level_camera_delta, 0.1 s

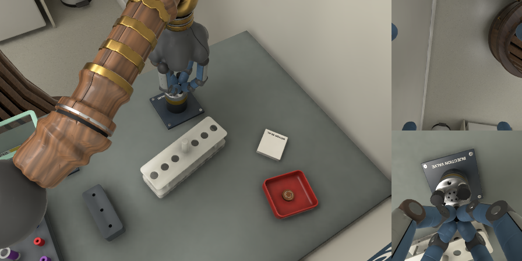R -25 567 457, 0 100 0, 87 0 -48, 8, tips 0 -14 177, 14 -1 177, 0 13 177, -13 1 176. L -165 579 963, 1 100 -1, -6 -1 -100, 195, tips 0 110 179, 110 0 179, 0 -110 179, -110 0 179. Base. Camera 688, 2 86 50, 100 -2 0

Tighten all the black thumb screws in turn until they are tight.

R499503500501547500497t500501499i498501499m499498498r502498499 L500500500500500500500 B500500500
